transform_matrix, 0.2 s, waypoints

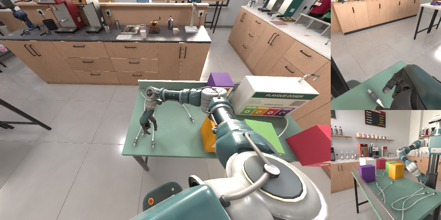R 430 -80 85, -55 -15 -82, -18 98 -5, 14, tips 15 26 124, 16 67 125, 6 43 74, -10 40 66, -22 39 59. Base. Camera 123 -33 686, 56 -24 -80, -40 -92 0
matrix: -0.818 -0.183 -0.546 0.430 -0.122 0.982 -0.146 -0.080 0.563 -0.053 -0.825 0.085; gripper: 0.014; thumb: 0.015 0.026 0.124; index: 0.016 0.067 0.125; middle: 0.006 0.043 0.074; ring: -0.010 0.040 0.066; little: -0.022 0.039 0.059
base: 0.000 0.000 0.000

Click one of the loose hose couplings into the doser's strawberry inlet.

matrix: -0.806 0.064 -0.588 0.423 0.079 0.997 0.001 -0.085 0.586 -0.045 -0.809 0.087; gripper: 0.015; thumb: 0.015 0.026 0.125; index: 0.015 0.067 0.125; middle: 0.006 0.043 0.075; little: -0.021 0.039 0.059
base: 0.000 0.000 -0.001
